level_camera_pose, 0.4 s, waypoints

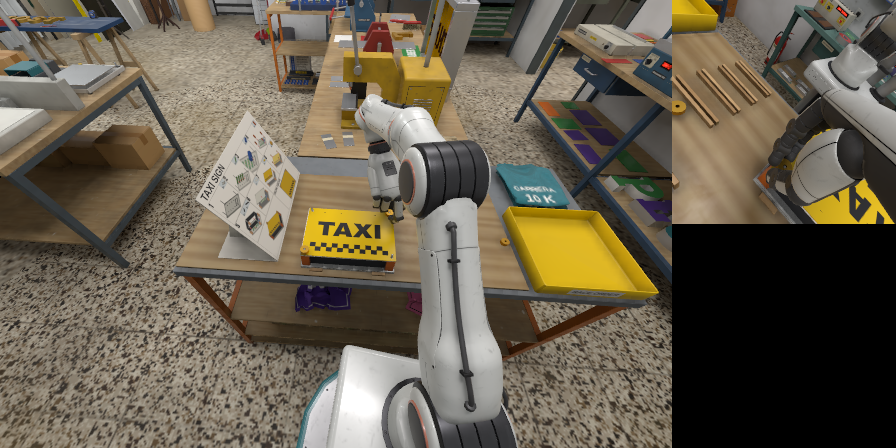R 178 612 553, 7 100 2, 28 0 -96, 10, tips 24 48 176, 33 70 175, 9 90 177, -14 60 80, -31 60 72. Base. Head 11 51. Camera 708, 0 78 63, 100 0 0
R545653388507600502528500404010t500500500i500500500m500500500r500500500l500500500 B500500500 E500500

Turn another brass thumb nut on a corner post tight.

R543653387506600501527500404036t497491500i501526502m500510501r500497509l501497507 B500500501
